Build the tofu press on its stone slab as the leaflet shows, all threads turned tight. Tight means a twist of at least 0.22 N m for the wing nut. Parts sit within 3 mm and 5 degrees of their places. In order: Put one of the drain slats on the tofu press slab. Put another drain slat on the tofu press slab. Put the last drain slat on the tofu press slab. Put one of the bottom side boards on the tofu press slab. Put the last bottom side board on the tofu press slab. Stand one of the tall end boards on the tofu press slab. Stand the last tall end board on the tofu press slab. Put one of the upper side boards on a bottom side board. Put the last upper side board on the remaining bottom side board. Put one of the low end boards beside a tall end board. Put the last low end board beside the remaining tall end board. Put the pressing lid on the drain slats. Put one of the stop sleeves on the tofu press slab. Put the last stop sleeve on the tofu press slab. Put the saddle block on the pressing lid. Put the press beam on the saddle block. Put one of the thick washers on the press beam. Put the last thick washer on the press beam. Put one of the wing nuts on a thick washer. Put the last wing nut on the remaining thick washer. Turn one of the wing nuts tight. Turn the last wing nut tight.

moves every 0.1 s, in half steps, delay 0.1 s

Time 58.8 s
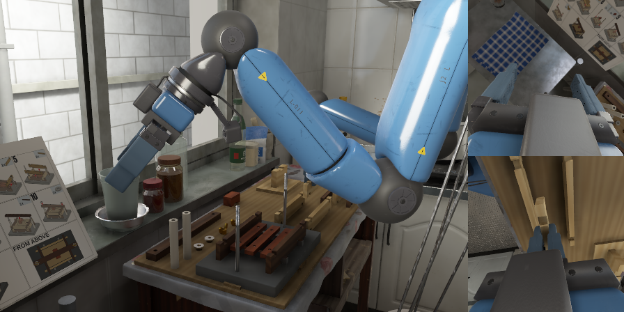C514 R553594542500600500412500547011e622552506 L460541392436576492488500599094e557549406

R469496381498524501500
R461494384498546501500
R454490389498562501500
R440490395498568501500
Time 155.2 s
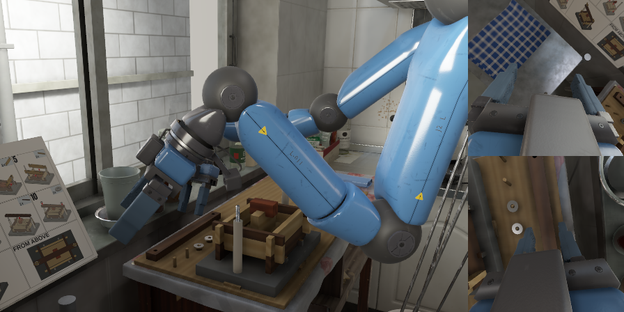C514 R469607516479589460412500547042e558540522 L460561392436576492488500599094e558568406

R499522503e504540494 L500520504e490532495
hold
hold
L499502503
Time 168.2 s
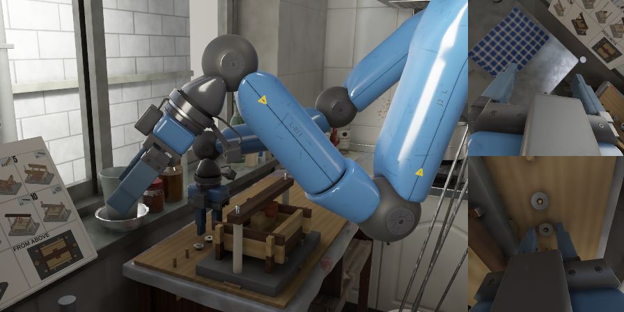C514 R483616505500600500411500546034e558532506 L460548392436576492488500599094e557557406

R499514503
hold
hold
R499502503500500500466
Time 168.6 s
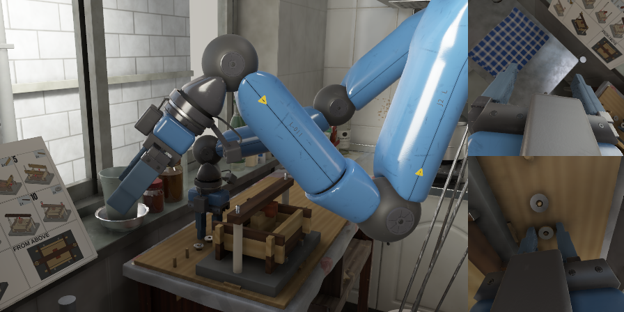C514 R483618505500600500411500546034e557531506 L460548392436576492488500599094e557557406

hold
hold
hold
hold
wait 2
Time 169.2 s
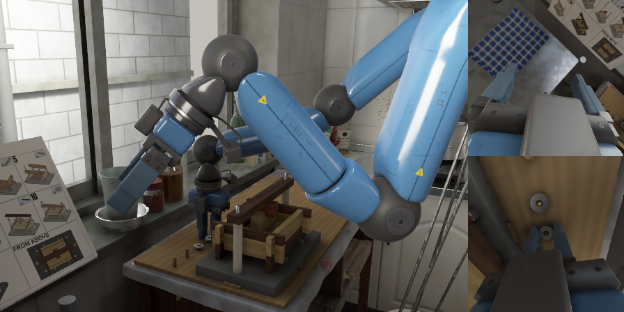C514 R483618505500600500411500546022e557531506 L460548392436576492488500599094e557557405

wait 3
R499498503e500496496 L499496503
R499484503e500482496 L499484503e499482498
R499468503e500468496 L500466504e499466498
R501458502e502462495 L500456504e497458497
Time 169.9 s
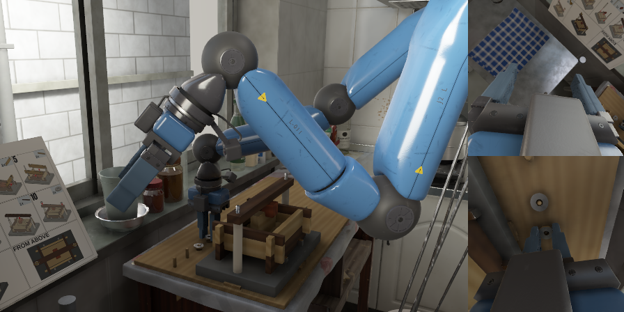C514 R483615505500600500411500546022e558528506 L460545392436576492488500599094e556553405

R501456502e502462495 L500456504e497458497
R501462502e500460496 L499462503e501460497
R499478503e496462495 L497476503e506468498
hold
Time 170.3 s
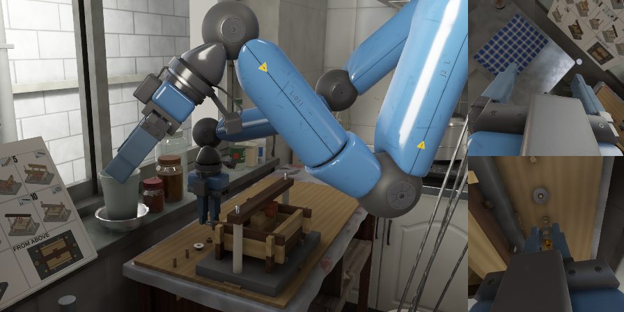C514 R483605505500600500411500546022e558519506 L460536392436576492488500599094e557545406

R499502503
hold
hold
hold
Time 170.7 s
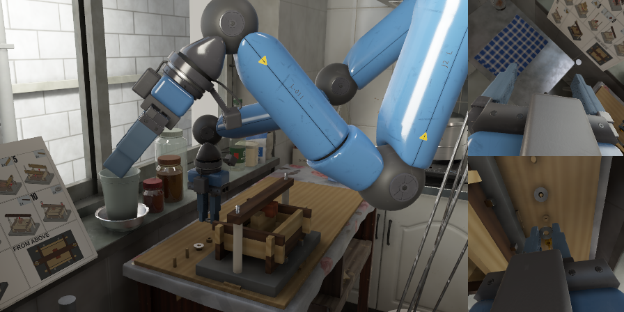C514 R483605505500600500411500546022e558519506 L460536392436576492488500599094e557544406

R504486488
R511468468
R522450446
R528436429
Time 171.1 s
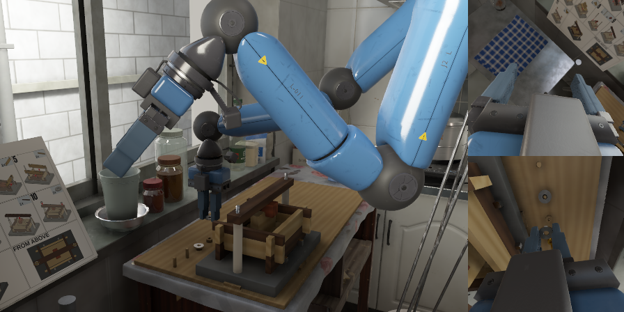C514 R485600500500600500411500546022e564525503 L460536392436576492488500599094e557544406

R533426419
R535422413
R536422411
R534426412
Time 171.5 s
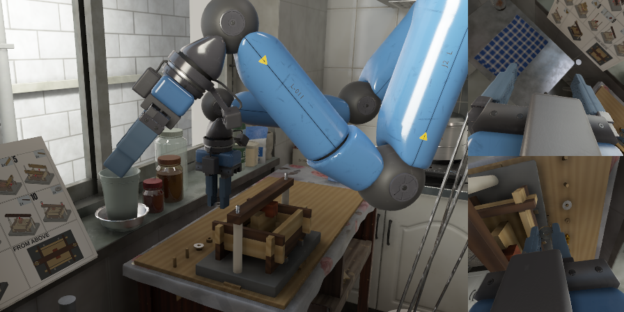C514 R492583482499600501411499546022e571530496 L460536392436576492488500599094e557544406

R532436417
R530452422
R526478430
R521502443
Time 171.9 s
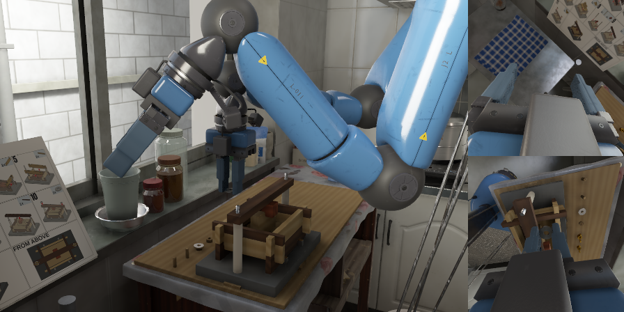C514 R498571463500600501411499546022e573530488 L460536392436576492488500599094e557544406

R512520465
R503528486
R500520500
R499508503498500501500
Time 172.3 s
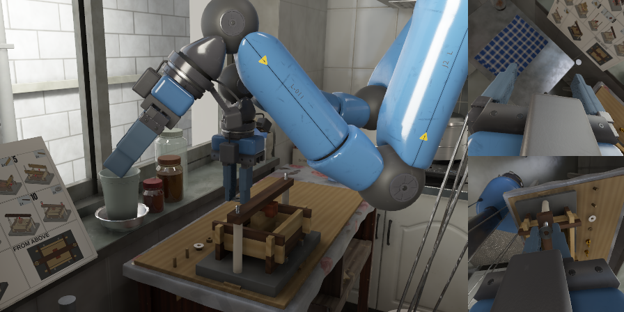C514 R501575456500600501411500546022e574530486 L460536392436576492488500599094e557544406

R499502503
hold
hold
hold
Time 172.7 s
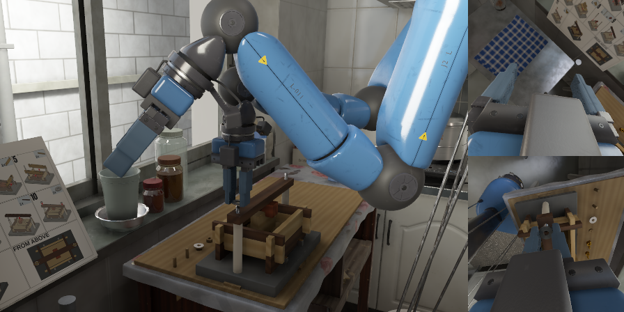C514 R501575456500600500411500546022e574530487 L460536392436576492488500599094e557544406

hold
R500500504
hold
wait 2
R499502503
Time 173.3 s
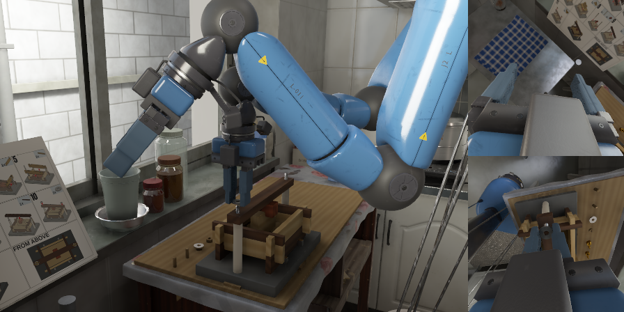C514 R501575456500600500411500546022e574530487 L460536392436576492488500599094e557544406

R499506503
R499510503
R499512503
R499512503
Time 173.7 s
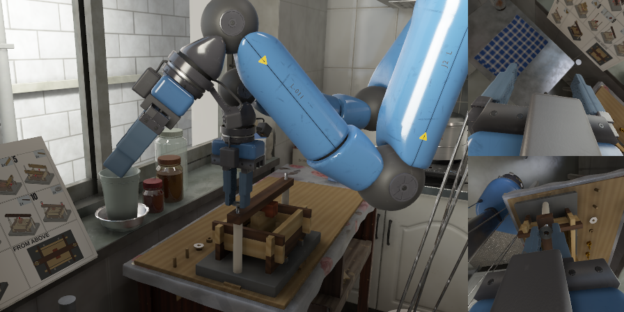C514 R501576456500600500411500546022e574530487 L460536392436576492488500599094e557544406

R500510504
R500510504
R499510503
R499510503
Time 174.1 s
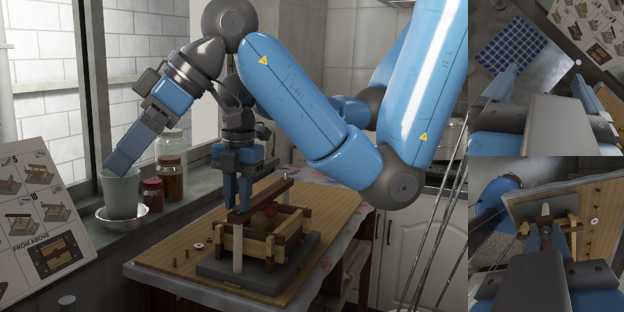C514 R501578456500600500411500546022e575530487 L460536392436576492488500599094e557544406

R499510503
R501510502
hold
hold
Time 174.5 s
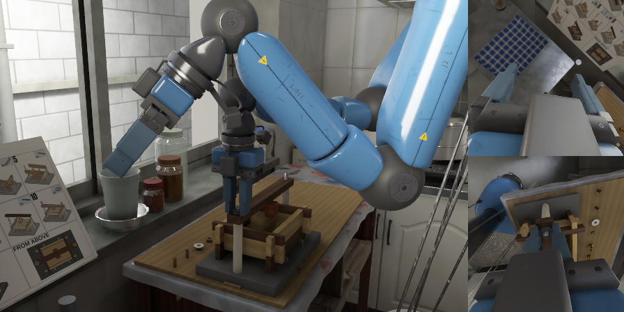C514 R501580456500600500411500546022e575531487 L460536392436576492488500599094e557544406

R500502504502500499510
hold
hold
R499502503
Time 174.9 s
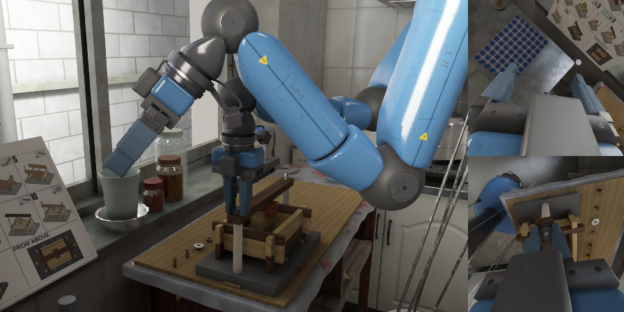C514 R501580456500600501411500546026e575530487 L460536392436576492488500599094e557544406

hold
hold
R499496503 L500502506500500500460
R499478503 L502514527499500498460
R500460506498502501500 L506530554500502496460
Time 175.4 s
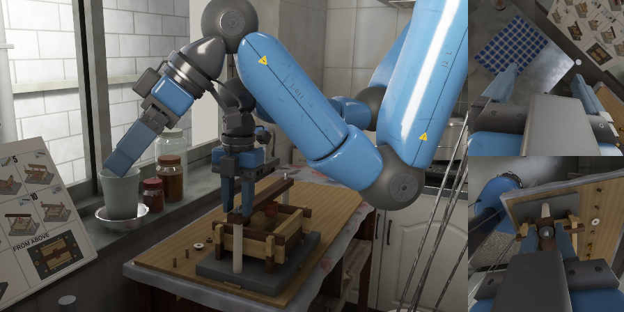C514 R501579456500600501411500546032e574530487 L460536393436576492488500599094e558545406

R502454521496510501500 L509548578502510489500
R503456542493520503500 L510560597502516482460
R507466572490534506500 L512568607501518480462
R511478599488546509500 L515570610500520478500
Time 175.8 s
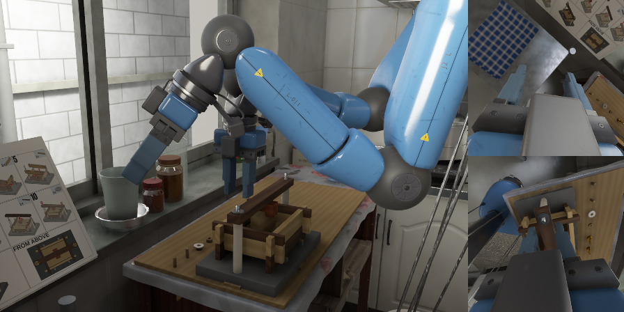C514 R502569462497600497417500556032e577533491 L463547410443582497496500600051e561545410

R514486613487554511500 L515570610500520478500
R514492619488556513500 L514570608500518478500
R519492619488554513500 L515570606499518477500
R525490619491554514500 L515570606498520477500
